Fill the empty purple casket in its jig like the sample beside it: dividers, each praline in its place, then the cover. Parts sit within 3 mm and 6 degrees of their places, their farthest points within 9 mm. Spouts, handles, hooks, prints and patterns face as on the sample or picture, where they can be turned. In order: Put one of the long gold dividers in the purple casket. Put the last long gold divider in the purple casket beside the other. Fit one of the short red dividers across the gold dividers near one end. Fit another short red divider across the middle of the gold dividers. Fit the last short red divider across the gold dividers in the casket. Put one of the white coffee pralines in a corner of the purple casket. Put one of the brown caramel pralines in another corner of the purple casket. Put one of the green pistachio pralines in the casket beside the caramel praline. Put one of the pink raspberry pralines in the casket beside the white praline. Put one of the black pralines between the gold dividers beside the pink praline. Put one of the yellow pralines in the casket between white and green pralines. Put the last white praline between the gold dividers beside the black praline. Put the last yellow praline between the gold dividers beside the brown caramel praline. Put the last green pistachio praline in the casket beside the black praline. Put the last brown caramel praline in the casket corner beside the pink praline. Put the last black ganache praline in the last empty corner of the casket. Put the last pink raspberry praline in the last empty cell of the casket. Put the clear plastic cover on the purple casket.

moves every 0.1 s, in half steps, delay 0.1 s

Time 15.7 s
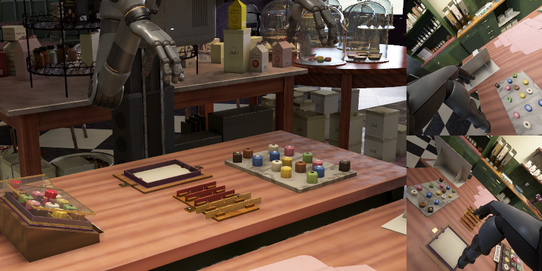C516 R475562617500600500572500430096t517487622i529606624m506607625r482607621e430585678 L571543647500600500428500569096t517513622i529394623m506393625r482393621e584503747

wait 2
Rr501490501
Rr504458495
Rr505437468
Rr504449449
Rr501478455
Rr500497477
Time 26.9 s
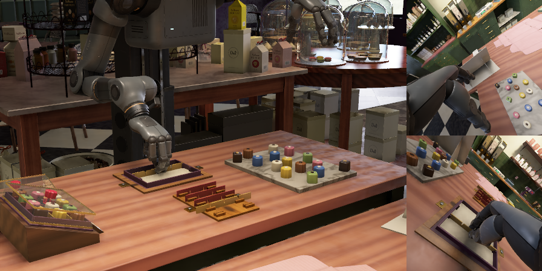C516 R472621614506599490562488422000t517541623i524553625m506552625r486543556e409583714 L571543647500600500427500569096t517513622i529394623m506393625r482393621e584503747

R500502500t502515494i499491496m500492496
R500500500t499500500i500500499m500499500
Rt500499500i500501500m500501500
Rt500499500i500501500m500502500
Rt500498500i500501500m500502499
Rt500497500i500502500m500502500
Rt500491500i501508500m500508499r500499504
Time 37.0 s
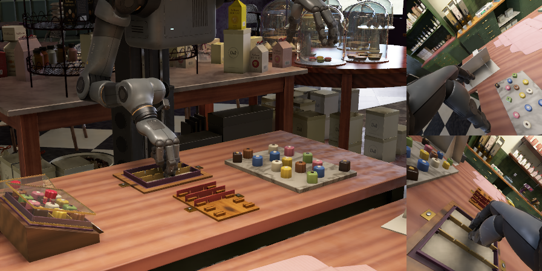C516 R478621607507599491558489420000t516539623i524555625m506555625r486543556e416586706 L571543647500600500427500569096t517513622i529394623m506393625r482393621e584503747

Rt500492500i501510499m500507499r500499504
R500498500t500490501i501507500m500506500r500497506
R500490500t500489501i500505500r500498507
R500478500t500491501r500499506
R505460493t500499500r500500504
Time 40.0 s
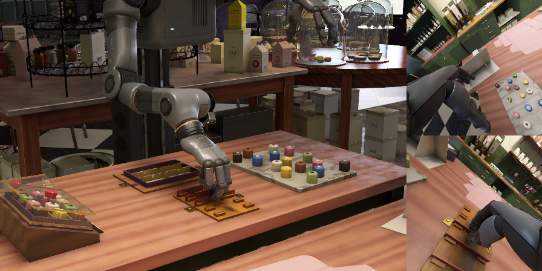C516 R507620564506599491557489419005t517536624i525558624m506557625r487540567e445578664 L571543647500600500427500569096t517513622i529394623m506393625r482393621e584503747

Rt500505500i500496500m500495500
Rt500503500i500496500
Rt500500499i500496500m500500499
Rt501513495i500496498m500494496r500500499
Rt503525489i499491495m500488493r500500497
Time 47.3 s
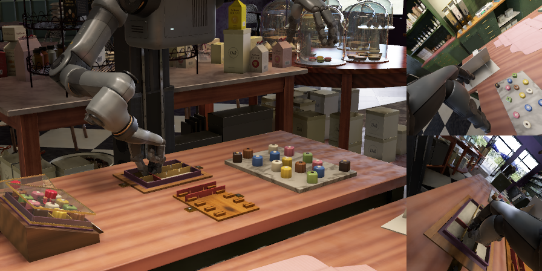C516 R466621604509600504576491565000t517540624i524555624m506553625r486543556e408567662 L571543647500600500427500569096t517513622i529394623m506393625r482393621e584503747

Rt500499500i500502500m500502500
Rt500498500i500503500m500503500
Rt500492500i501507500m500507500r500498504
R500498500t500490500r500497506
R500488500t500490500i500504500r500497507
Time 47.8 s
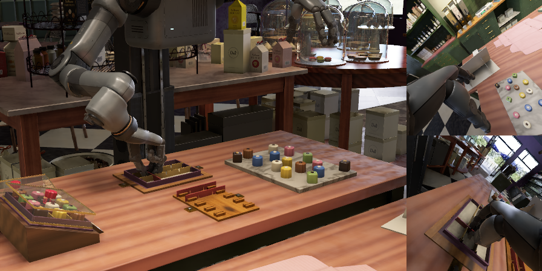C516 R466621604508600504576491565007t517536623i525561624m506559625r487542558e408567662 L571543647500600500427500569096t517513622i529394623m506393625r482393621e584503747

R502476500500502500500r500499506
R506460495500512500500t499500500i500499500r500500504
R513452491500524500500t500502500
R521464484500532500500t500503500r500500501
R526482479500536498500r500500501
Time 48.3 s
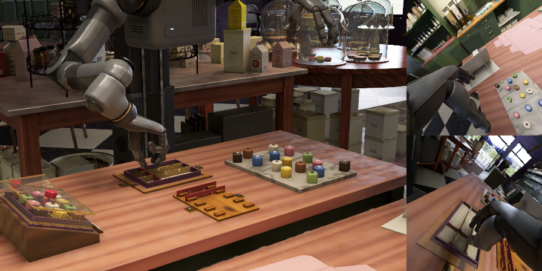C516 R467613603509600503581491557016t517530623i525563624m506562625r487540566e406566663 L571543646500600500427500569096t517513622i529394623m506393625r482393621e584503747

R528494475500538498500
R530498475502538500500
R530498475500538500500
R528498475500538500500
R528498475500538498500
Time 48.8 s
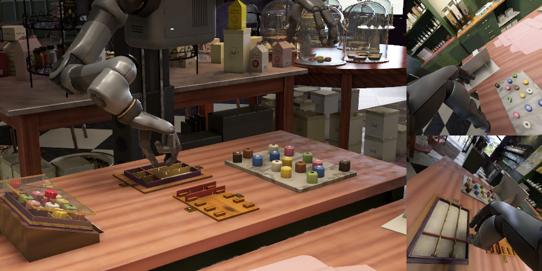C516 R475611596510600501597490522014t517532623i525562624m506562625r487540567e408569665 L571543646500600500427500569096t517513622i529394623m506393625r482393621e584503747

R530498475498538498500
R530500475498538500500
R530500475500538500500
R530498475500538498500
R528498477500538498500
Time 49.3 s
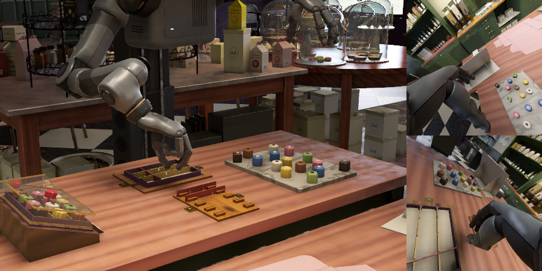C516 R483610589510599498599490487014t517532623i525562624m506562625r487540567e411572667 L571543647500600500427500569096t517513622i529394623m506393625r482393621e584503747

R528498477500538500500
R528498475500538500500
R529498473498538500500
R530500475498538500500
R528498475500538500500
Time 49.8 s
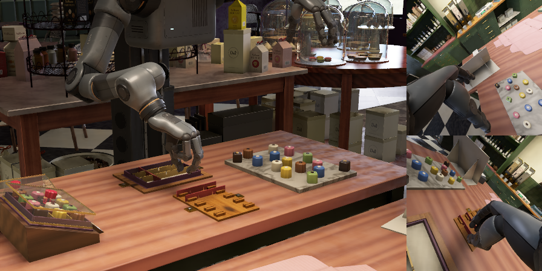C516 R491610582509599494588489453014t517532623i525562624m506562625r487540567e417576668 L571543647500600500427500569096t517513622i529394623m506393625r482393621e584503747

R530498475500538500500
R530498475500538500500
R530500475500538500500
R529508473500536500500
R530518475498530500500
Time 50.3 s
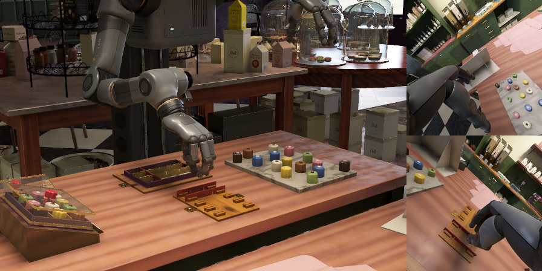C516 R499610575507599493566490425014t517532623i525562624m506562625r487540567e428580668 L571543647500600500427500569096t517513622i529394623m506393625r482393621e584503747

R519524484498518500500
R506524495
R500516500
hold
hold
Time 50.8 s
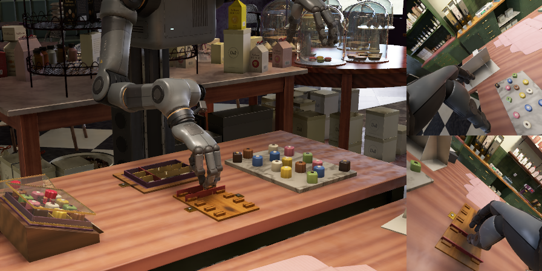C516 R502615572506599491557489418014t517532623i525562624m506562625r487540567e435581669 L571543647500600500427500569096t517513622i529394623m506393625r482393621e584503747

hold
R500506500
R500514500
R500518500
R500520500t500501500i500498500m500497499
R500518500t500503500i500496500m500494499
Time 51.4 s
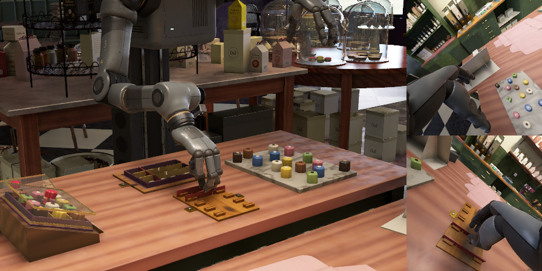C516 R502618572506599491557489419014t517532623i525562624m506562625r487540567e436581669 L571543647500600500427500569096t517513622i529394623m506393625r482393621e584503747

R500512500t500503500m500495500
R500506500t500503500i500496500m500496500
Rt500503500i500496500m500496500
Rt500503500i500496500m500495500
Rt500503500i500495500
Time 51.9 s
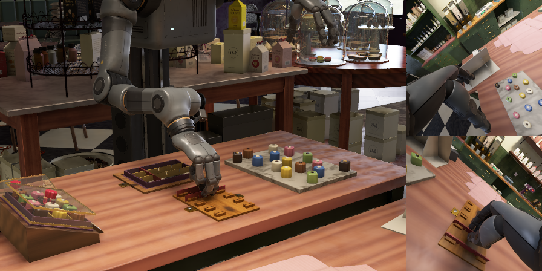C516 R502620572506599491557489419005t517535623i524558624m506556624r487540567e436581669 L571543647500600500427500569096t517513622i529394623m506393625r482393621e584503747

Rt500503500i500495500m500500499
Rt499500500i500500499m500499499
Rt501511496i500496498m500493497r500500499
Rt503522490i499490495m500487494r500500497
Rt504529486i499486494m500484492
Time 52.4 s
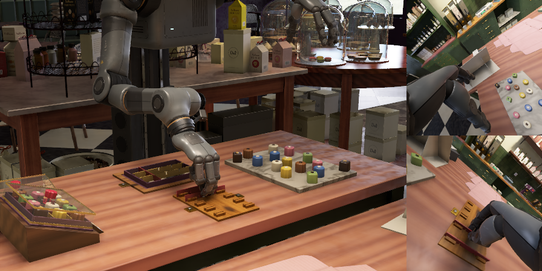C516 R502621572506599491557489419000t517538623i524553624m506553624r487540566e436581669 L571543647500600500427500569096t517513622i529394623m506393625r482393621e584503747

Ri499486493m500485491r500500497
R500496502i499485493m500485491r500500497
R500488500r500500497
R498476502500498500500i499486494r500500497
R497458506500490500500
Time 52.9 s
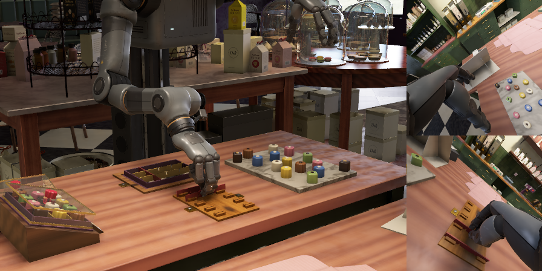C516 R502620572506599491557489419000t516540622i524553624m506552624r487540562e436581669 L571544646500600500427500569096t517513622i529394623m506393625r482393621e584503747

R493448511502482500500r500501497e481494490
R486460517502472500500e471492491
R480480526502466500500
R477492528502464500500i499485493r500501499
R477496530504464500500
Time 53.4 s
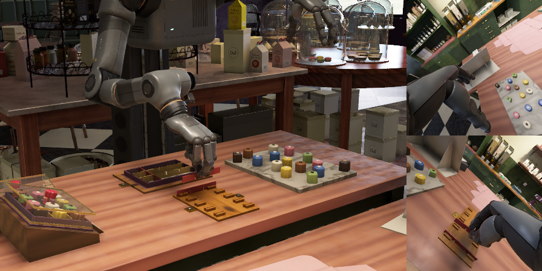C516 R500610575507599493570490429000t517540622i524553624m506552624r487541558e429579668 L571543647500600500427500569096t517513622i529394623m506393625r482393621e584503747

R477498530504464500500
R477500530502462500500
R477500528502462500500
R477498528504464498500
R479498528504464498500
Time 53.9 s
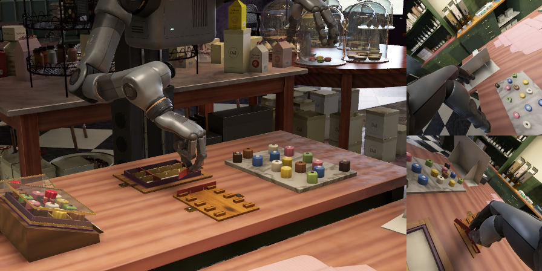C516 R493610584509600498591491460000t517540622i524553624m506552624r487542557e419576667 L571543647500600500427500569096t517513622i529394623m506393625r482393621e584503747

R477500530504464500500
R477498530502464500500
R477498530502462500500
R477498528504462500500
R477500528504464502500
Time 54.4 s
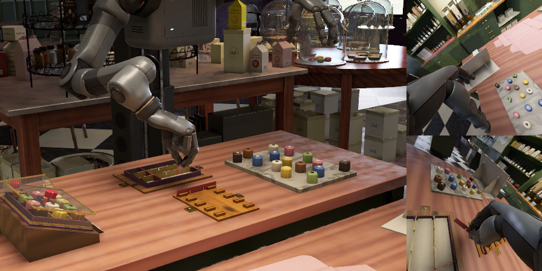C516 R488609591510599502599490489000t517540622i524553624m506552624r487542557e413572665 L571543647500600500427500569096t517513622i529394623m506393625r482393621e584503747

R479500528502464502500
R479500530502464500500
R479498530504464500500
R477498528504464500500
R477498528502464500500
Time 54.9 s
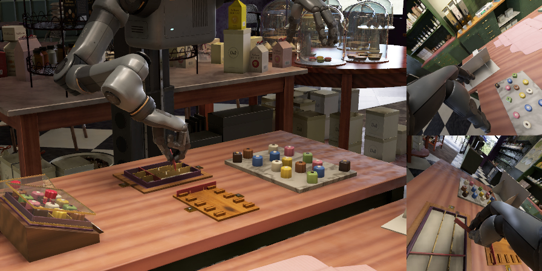C516 R482609599508599507597490523000t517540622i524553624m506552624r487542557e411569663 L571543647500600500427500569096t517513622i529394623m506393625r482393621e584503747

R479500530502464500500t505526487r500501499
R477502532502464502500
R475506533504468502500
R482516524502480500500
R493522511500492500500
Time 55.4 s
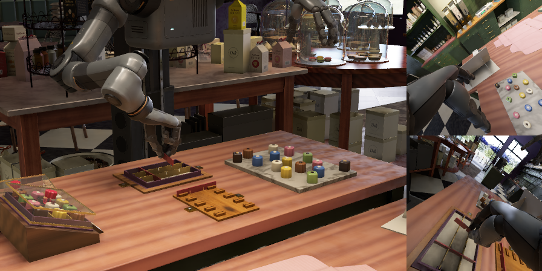C516 R475609609505599512582490556000t517540622i524553624m506551624r486543556e409567661 L571543647500600500427500569096t517513622i529394623m506393625r482393621e584503747

R498516502
hold
R502500500
hold
hold
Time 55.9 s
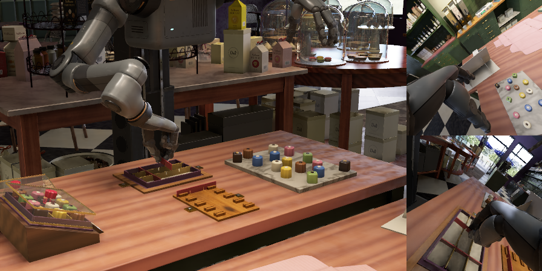C516 R474613610504599512580490559000t517540622i524553624m506551624r486543556e409567662 L571543646500600500427500569096t517513622i529394623m506393625r482393621e584503747

hold
R500506500502494500500
R500512500502490498500
R500514500502490498500
R500514500500492498500
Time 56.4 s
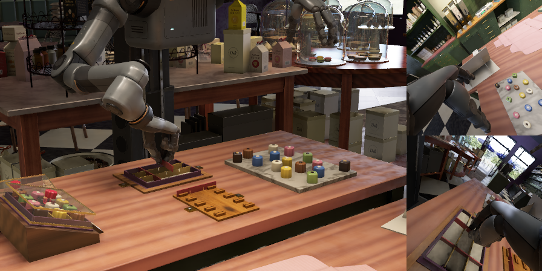C516 R474614610504599513578488562000t517540622i524553624m506551624r486543556e410567661 L571543647500600500427500569096t517513622i529394623m506393625r482393621e584503747

R500512500
R500512502500498500500
R500510500
R502508498
R502506498
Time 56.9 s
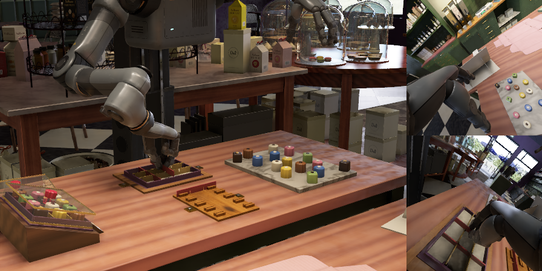C516 R474617610505599513575488565000t517540622i524553624m506551624r486543556e411568660 L571543647500600500427500569096t517513622i529394623m506393625r482393621e584503747

R502504500
R500502500
hold
hold
R500502500493500495500
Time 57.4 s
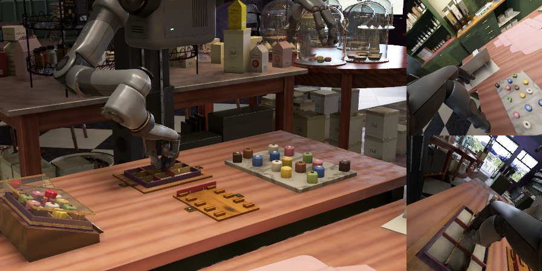C516 R474618610505599513575488565000t517540622i524553624m506551624r486543556e412568660 L571543647500600500427500569096t517513622i529394623m506393625r482393621e584503747

R500504500491502491500
R498506500493502493500
R498506500496500496500
R498508500
R500510500
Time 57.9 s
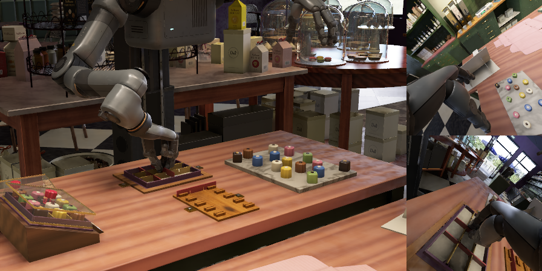C516 R474619610509599507575488565000t517540622i524553624m506551624r486543556e410569663 L571543647500600500427500569096t517513622i529394623m506393625r482393621e584503747

R500510500
R500508500t504526488i499484492m500486492
R500506500
hold
R500504500
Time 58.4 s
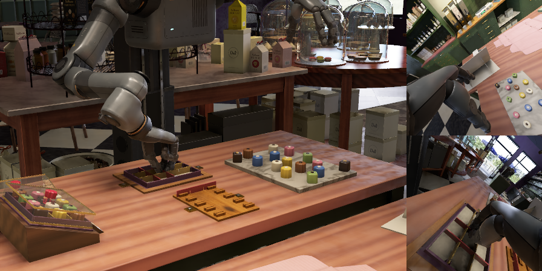C516 R474621610509599508575488565000t517540622i524553624m506551624r486543556e410569663 L571543647500600500427500569096t517513622i529394623m506393625r482393621e584503747

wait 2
R500502500t502514495i499492497m500493497
R500500500t501500500i500499500m500499500
Rt500499500i500501500m500501500
Rt500499500i500501500m500502500
Rt500498499i500502499m500502499
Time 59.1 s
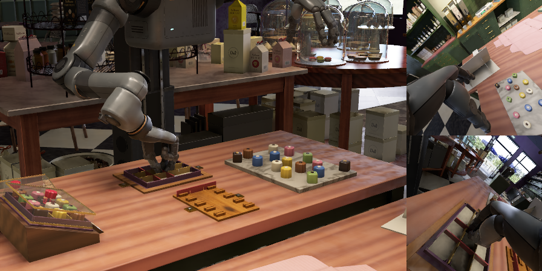C516 R474621610509599508575488565000t518538623i524554625m506552625r486543556e410569663 L571543647500600500427500569096t517513622i529394623m506393625r482393621e584503747

Rt500497499i500502499m500502499
R500500500t499493501i501506500m500508500r500499504
R500496500t499491502i501506501r500497506
R500486500t499491502r500497507
R500476500500502500500t500493501r500499505
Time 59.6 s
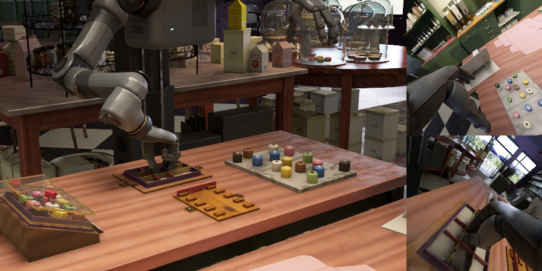C516 R474621610509599508575488565010t517533623i525560624m506560624r487541560e410569663 L571543647500600500427500569096t517513622i529394623m506393625r482393621e584503747

R504464498500512500500t500501500r500500504
R505458493500526500500t500503500
R511466487500534500500r500500502
R514480483500536500500t500502500
R516490478500538500500
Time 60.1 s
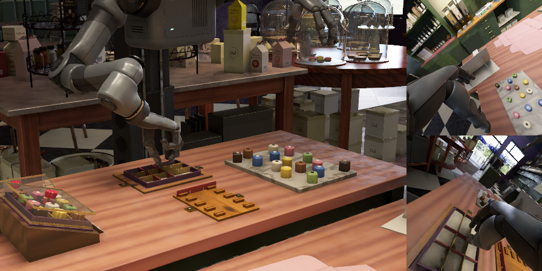C516 R476612607510599506586488549015t517531624i525562625m506562624r487540566e407569665 L571543647500600500427500569096t517513622i529394623m506393625r482393621e584503747

R518496476500538500500
R520498476500538500500
R518496476498538500500
R518498476498538500500
R518498476500538500500
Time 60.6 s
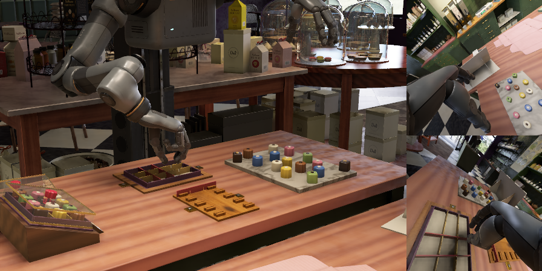C516 R481611601511599502598488515014t517531624i525562625m506562624r487540566e407571668 L571543646500600500427500569096t517513622i529394623m506393625r482393621e584503747

R518500476500538500500
R520500476500538500500
R520498476498536500500
R520498478498538500500
R518498478500538500500e521518514
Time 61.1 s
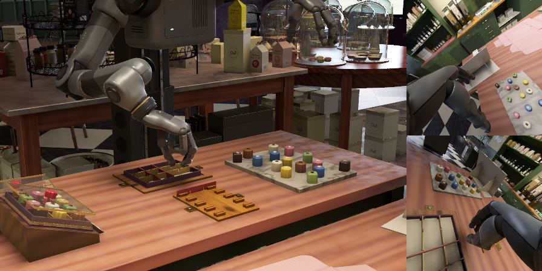C516 R486610594511599498597489480014t517531624i525562625m506562624r487540566e410575671 L571543646500600500427500569096t517513622i529394623m506393625r482393621e584503747

R518498476500538500500
R520498476498538500500
R520498476498538500500
R520498476500538502500
R518498476500536502500
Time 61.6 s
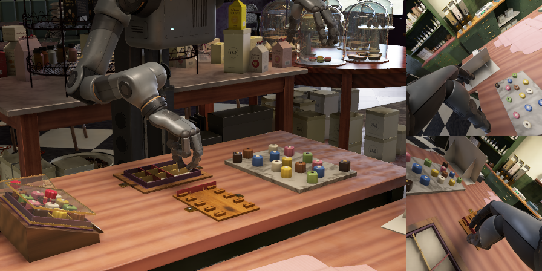C516 R491610587510599494584489447014t517531624i525562625m506562624r487540566e416579674 L571543647500600500427500569096t517513622i529394623m506393625r482393621e584503747

R520498476498538500500
R518500476498538500500
R520508474500536500500
R520518476500532500500
R513524485498520502500
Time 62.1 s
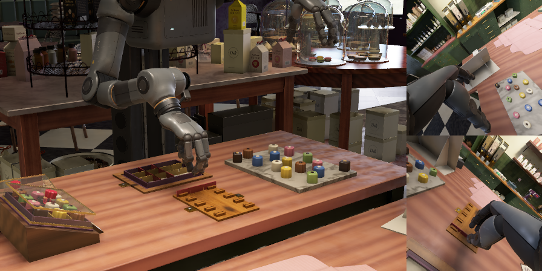C516 R496611580507599492562489422014t517531624i525562625m506562624r487540566e427583675 L571543647500600500427500569096t517513622i529394623m506393625r482393621e584503747

R504526496
R498516500
hold
hold
hold
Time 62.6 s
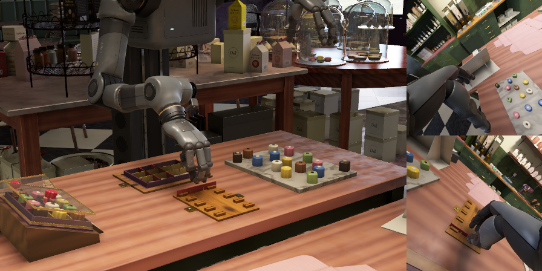C516 R497615579506599491557489419014t517532624i525562625m506562624r487540566e431584676 L570543647500600500427500569096t517513622i529394623m506393625r482393621e584503747

R502508500
R502514500
R502520500502500498500
R500520500t500503500i500497500m500498500
R500516500t500505500i500495500m500495500
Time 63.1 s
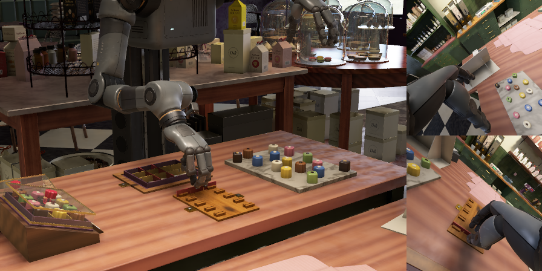C516 R497618579506599491557490419014t517532624i525562625m506562624r487540566e431584676 L571543647500600500427500569096t517513622i529394623m506393625r482393621e584503747

R500514500t500505500i499495500
Rt500505500i499494500m500495500
Rt500505500i499494500m500495500
Rt500505500m500495500
Rt501505498i500497499m500498499
